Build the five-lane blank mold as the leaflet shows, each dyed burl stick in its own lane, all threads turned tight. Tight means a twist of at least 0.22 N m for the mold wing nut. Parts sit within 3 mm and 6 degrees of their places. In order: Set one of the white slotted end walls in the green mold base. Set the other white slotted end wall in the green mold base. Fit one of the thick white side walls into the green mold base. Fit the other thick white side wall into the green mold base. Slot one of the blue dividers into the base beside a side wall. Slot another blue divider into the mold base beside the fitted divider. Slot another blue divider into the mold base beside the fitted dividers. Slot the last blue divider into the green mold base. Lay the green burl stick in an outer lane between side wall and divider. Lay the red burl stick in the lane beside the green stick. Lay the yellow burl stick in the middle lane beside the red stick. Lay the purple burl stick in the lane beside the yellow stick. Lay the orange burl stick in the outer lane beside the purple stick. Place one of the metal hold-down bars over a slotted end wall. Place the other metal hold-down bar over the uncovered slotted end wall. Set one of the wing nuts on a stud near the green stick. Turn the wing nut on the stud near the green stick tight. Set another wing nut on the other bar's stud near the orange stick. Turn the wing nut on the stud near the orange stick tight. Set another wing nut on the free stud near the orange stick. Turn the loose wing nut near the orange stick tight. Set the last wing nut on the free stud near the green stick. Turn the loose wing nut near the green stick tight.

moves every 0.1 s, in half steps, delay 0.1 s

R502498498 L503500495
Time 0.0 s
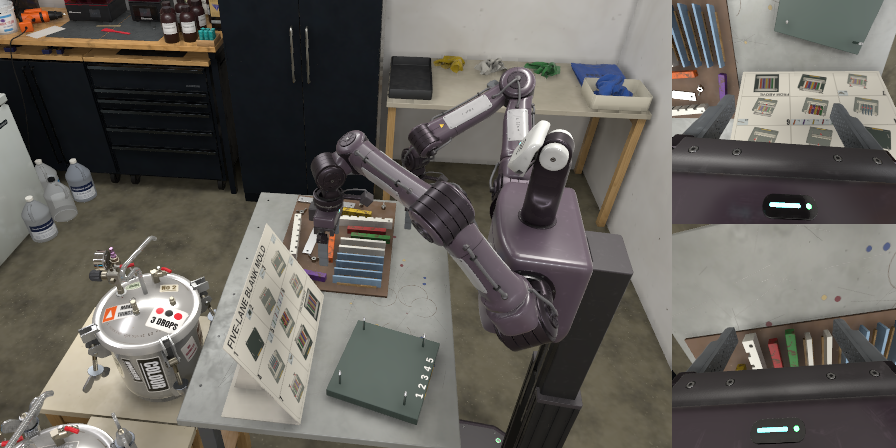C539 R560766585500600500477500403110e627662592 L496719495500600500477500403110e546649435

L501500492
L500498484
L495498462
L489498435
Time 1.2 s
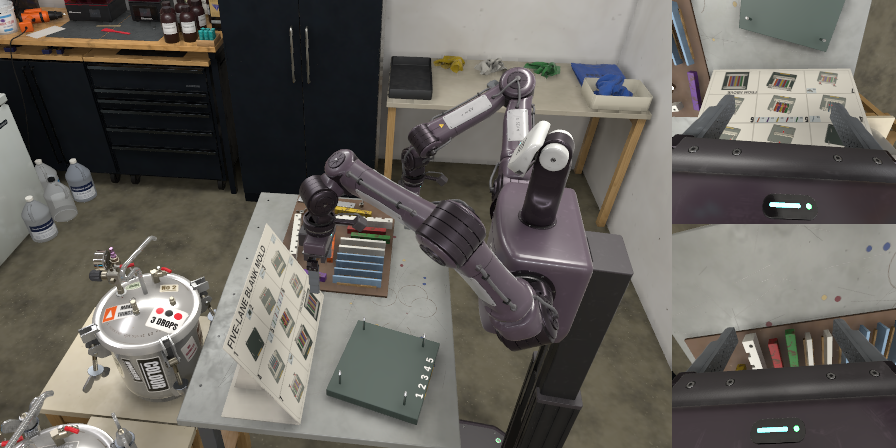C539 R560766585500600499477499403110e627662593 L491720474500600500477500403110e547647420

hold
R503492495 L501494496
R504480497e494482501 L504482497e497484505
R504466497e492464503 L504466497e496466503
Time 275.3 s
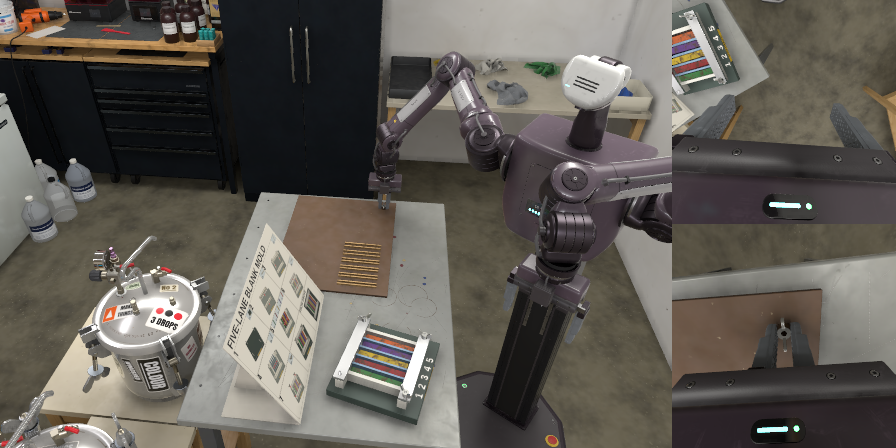C539 R545792633501600501599500485015e591663626 L592697415500600500575500433110e665627437

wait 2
R502494500
R502490500
R504482501
R504476499e495478493
R504480499e488476490
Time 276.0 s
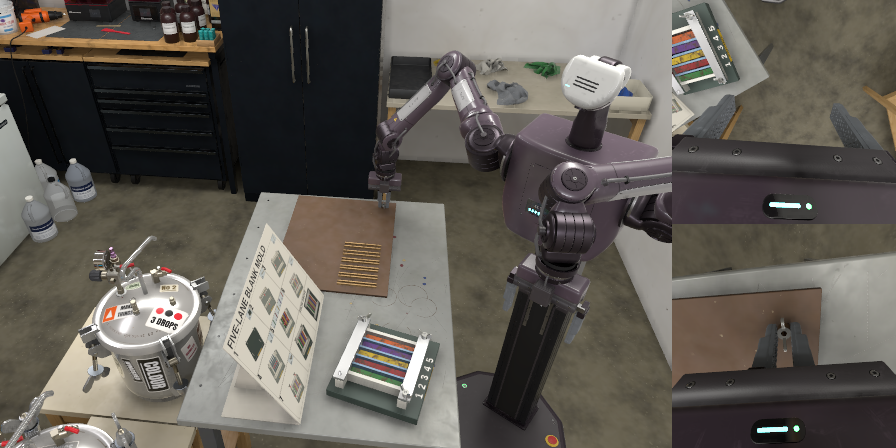C539 R545790633501600501599500485015e592662625 L592697415500600500575500433110e665627437

R501488496e487484492
R496492488500498500500e489494496
R488496475500494500500
R476500449500490500500
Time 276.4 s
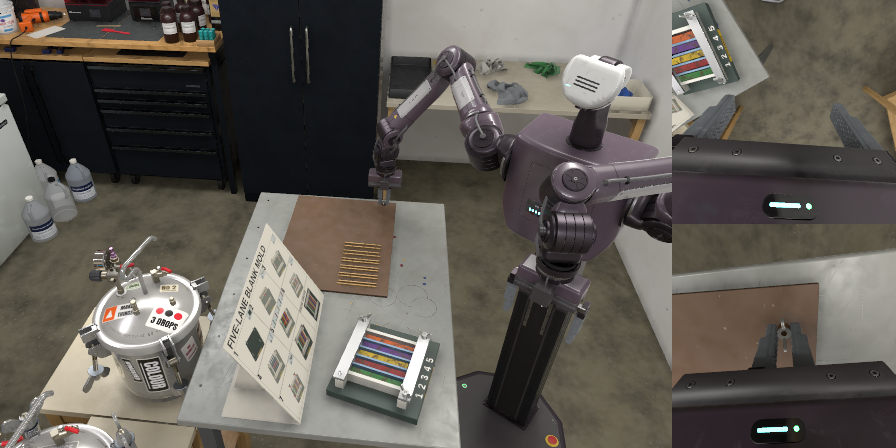C539 R544787632501600501599499485015e590658624 L592697414500600500575500433110e665627437

R465498424500488500500
R455498397500484500500
R448498378500480500500e443528494
R446500366500480500500e434538491
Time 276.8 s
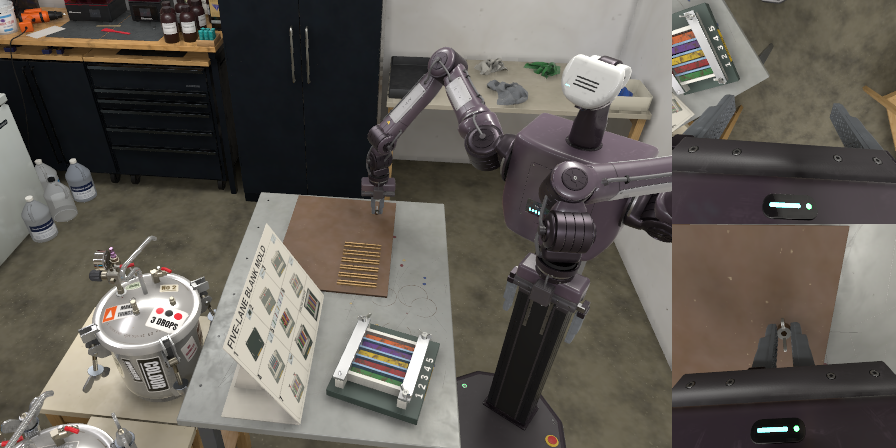C539 R536787616501600501600499495015e583659623 L592697415500600500575500433110e665627437

R446498364500480500500e423542483
R450498364500480500500e418550478
R454496361500480500500e415556470
R457488359500480500500e413560458
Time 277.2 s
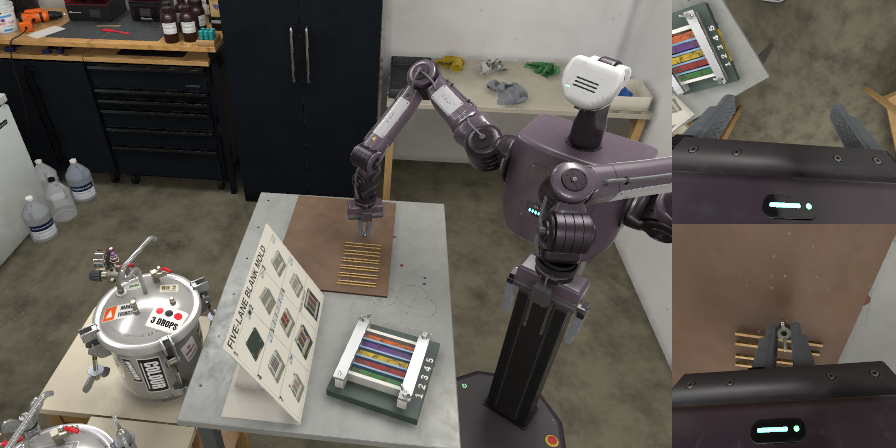C539 R523787585501600501599499511015e567668620 L592697414500600500575500433110e666627437

R459478358500480500500e416560450
R463466358498480502500e420564437
R465458358500480502500
R471466357500480500500
